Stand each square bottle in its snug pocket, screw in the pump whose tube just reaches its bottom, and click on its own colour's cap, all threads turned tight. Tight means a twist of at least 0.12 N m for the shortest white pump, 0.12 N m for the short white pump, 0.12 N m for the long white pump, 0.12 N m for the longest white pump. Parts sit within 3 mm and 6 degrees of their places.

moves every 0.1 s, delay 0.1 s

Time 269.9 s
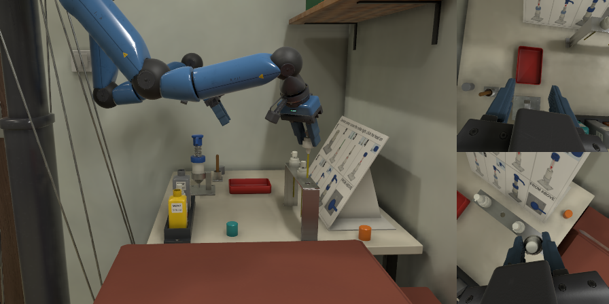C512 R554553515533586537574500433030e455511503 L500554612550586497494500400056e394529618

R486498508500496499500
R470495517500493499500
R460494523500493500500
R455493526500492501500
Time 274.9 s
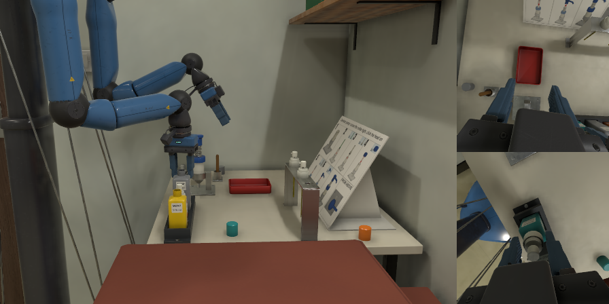C512 R465590564500600502599500487041e404529512 L500554612550586497494500400056e394529618

R499499499500454500500
R499499499500453500500
R500500500500452500500
R500500501500452500500
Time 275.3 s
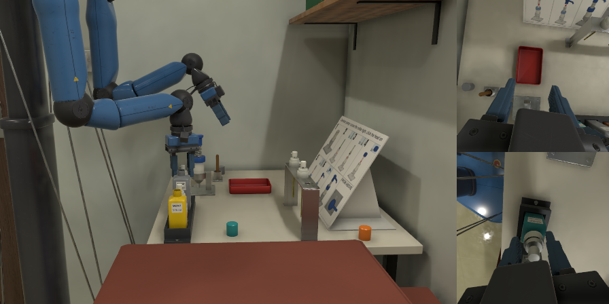C512 R465590563500600500584500554041e404529512 L499554612550586497494500400056e394529618

R500500500500452500500
R500500500500452500500
R500500500500452500500
R500499500500452500500
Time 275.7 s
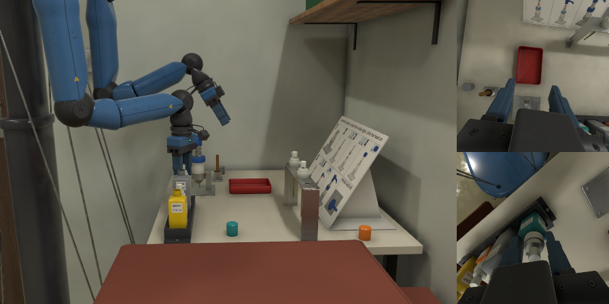C512 R465590563499600500525500597041e404529512 L500554612550586497494500400056e394529618

R500499500500452500500
R500500500500456500500
R500500500500473500500
hold
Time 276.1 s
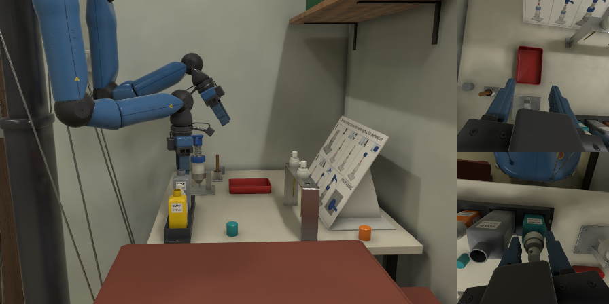C512 R465590563499600499459500591041e404529513 L500554612550586497494500400056e394529618

hold
R500500500500500500500
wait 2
R500500500501500500500
R500500501501500499483
